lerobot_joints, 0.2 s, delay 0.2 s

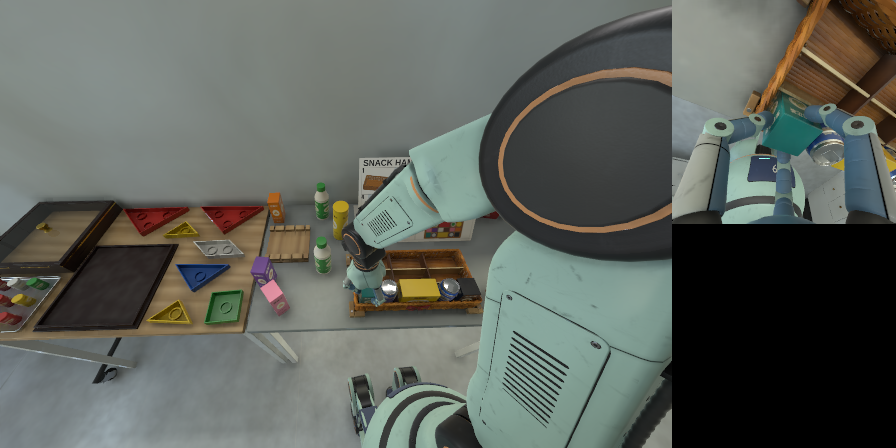R joints -18 12 134 -14 31 126, 286 80 881, -6 -10 -99, -10 -99 10, 45, tips 0 -22 145, 30 17 146, -30 17 146. Torso joints 248. Base. Camera 49 200 1490, 62 -9 -78, -14 -99 0
{"j1.pos": -18.0, "j2.pos": 12.0, "j3.pos": 134.2, "j4.pos": -14.0, "j5.pos": 30.7, "j6.pos": 126.2, "grip.pos": 32, "thumb_x.pos": 0.0, "thumb_y.pos": -21.8, "thumb_z.pos": 145.3, "index_x.pos": 30.3, "index_y.pos": 17.5, "index_z.pos": 146.1, "middle_x.pos": -30.1, "middle_y.pos": 16.9, "middle_z.pos": 146.0, "t1.pos": 247.9, "forward.pos": 0.0, "left.pos": 0.0, "turn_left.pos": 0.0}

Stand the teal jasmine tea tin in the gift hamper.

{"j1.pos": -18.0, "j2.pos": 12.4, "j3.pos": 134.6, "j4.pos": -14.8, "j5.pos": 29.7, "j6.pos": 127.0, "grip.pos": 30, "thumb_x.pos": 0.0, "thumb_y.pos": -22.8, "thumb_z.pos": 145.8, "index_x.pos": 31.4, "index_y.pos": 18.5, "index_z.pos": 146.1, "middle_x.pos": -31.1, "middle_y.pos": 17.9, "middle_z.pos": 146.0, "t1.pos": 247.9, "forward.pos": -0.2, "left.pos": -0.1, "turn_left.pos": 0.0}
